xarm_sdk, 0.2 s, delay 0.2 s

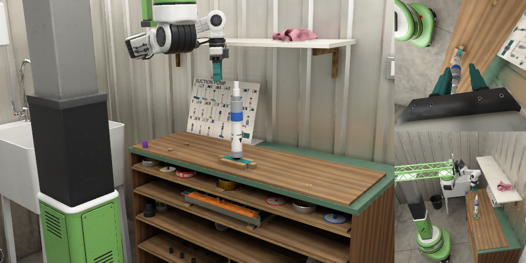R 638 85 370, 0 -1 -100, 84 54 0, 42. Base. Camera -676 -1023 607, 70 66 -26, 68 -74 -3
arm.set_servo_cartesian([637.6, 84.7, 369.6, -179.9, 0.3, 122.9])
arm.set_gripper_position(376)
base.move(0.0, 0.0, 0.0)

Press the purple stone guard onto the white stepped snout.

arm.set_servo_cartesian([624.7, 174.3, 316.3, -180.0, 0.3, 123.0])
